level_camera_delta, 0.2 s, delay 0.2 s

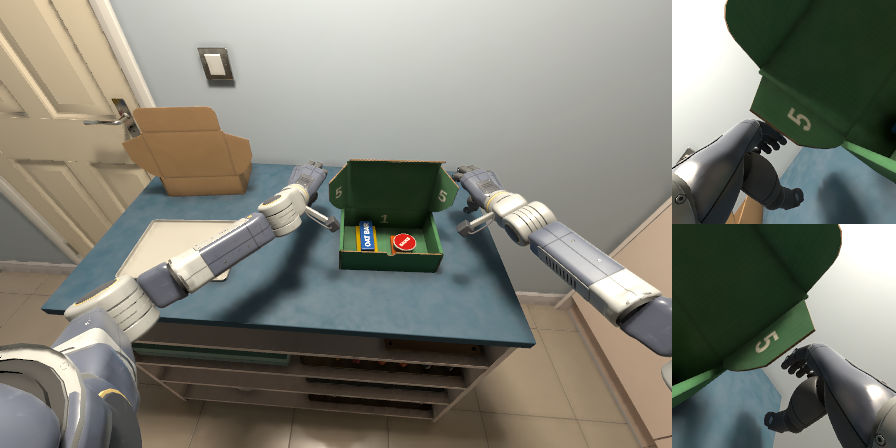R 332 487 596, 8 78 62, -31 -57 76, 68, tips 15 5 125, 21 88 126, 4 88 126, -12 89 122, -27 90 108. L -57 488 615, -3 78 62, -38 56 -73, 68, tips 15 -5 124, 21 -88 125, 4 -88 125, -13 -89 122, -27 -91 109. Base. Head 12 45. Camera 1463, 0 71 71, 100 0 0

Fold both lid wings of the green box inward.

R461496489500516500501t500500500i500500500m500500500r500500500l500500500 L538496485501484500499t501501500i500500500m500500499r500500500 B500500500
